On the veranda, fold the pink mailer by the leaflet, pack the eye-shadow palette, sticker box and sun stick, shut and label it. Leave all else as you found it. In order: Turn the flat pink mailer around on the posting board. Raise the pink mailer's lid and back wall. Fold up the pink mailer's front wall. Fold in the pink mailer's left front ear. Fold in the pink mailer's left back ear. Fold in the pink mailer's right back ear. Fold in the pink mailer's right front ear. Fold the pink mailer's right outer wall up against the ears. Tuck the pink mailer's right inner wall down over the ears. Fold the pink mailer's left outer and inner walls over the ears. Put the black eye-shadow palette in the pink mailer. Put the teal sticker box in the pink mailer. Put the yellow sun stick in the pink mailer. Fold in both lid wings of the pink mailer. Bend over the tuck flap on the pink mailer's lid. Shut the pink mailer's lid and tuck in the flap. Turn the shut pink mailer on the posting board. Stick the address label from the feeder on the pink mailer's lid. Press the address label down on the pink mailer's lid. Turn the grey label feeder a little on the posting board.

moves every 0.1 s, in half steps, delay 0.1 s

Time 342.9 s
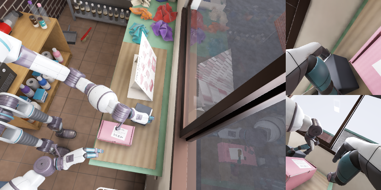C564 R465741274577562517560421514023t521528653i522588655m509555593e343705169 L527765337510590543402501521118t519513650i529371653m506377655e411743391

L504502489500478500500
L504502486500476500500t509496501i498510503e518492466
L504502486503476499500t508497501i498508502e521486476
L504502489503482499500t503499501i500503501
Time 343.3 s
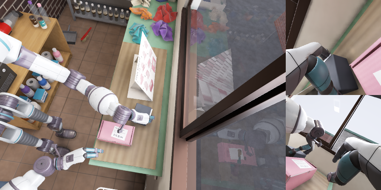C564 R465741274577562517560421514023t521528653i522588655m509555593e343705169 L527764337504590543400500509118t517513650i529371654m506377655e414741387

Lt501502499i500498500m500498500
Lt502502499i501497499m500497500
L500502496t503502499i501498500m500497500
Lt502502499i500498500m500497500
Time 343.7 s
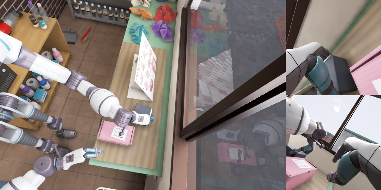C564 R465741274577562517560421514023t521528653i522588655m509555593e342705169 L527765335503590544400500506119t517516648i529369653m506375655e415741385

Lt500502499i500498499m500497500
Lt501506497i500493497m500492498
Lt501507497i501489494m500490496
Lt503505498i501488493m500492496
